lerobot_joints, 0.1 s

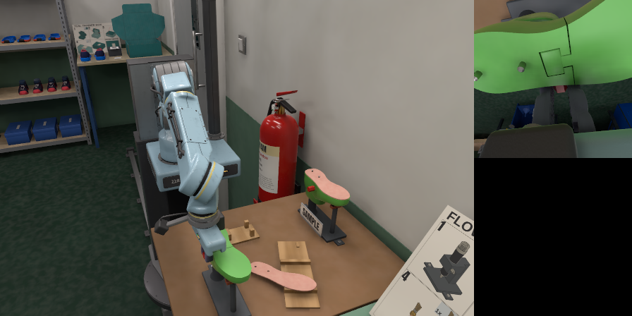R joints 11 53 8 65 -28 74 -117, 705 -81 137, -1 0 -100, 100 6 -1, 14. Torso joints 584. Camera 1311 -232 698, -83 31 -46, 36 93 -1
{"j1.pos": 10.8, "j2.pos": 53.4, "j3.pos": 7.8, "j4.pos": 64.8, "j5.pos": -28.0, "j6.pos": 74.2, "j7.pos": -116.6, "grip.pos": 20, "t1.pos": 583.5}

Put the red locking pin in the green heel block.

{"j1.pos": 10.7, "j2.pos": 53.4, "j3.pos": 7.9, "j4.pos": 65.0, "j5.pos": -27.7, "j6.pos": 74.5, "j7.pos": -116.3, "grip.pos": 0, "t1.pos": 583.6}
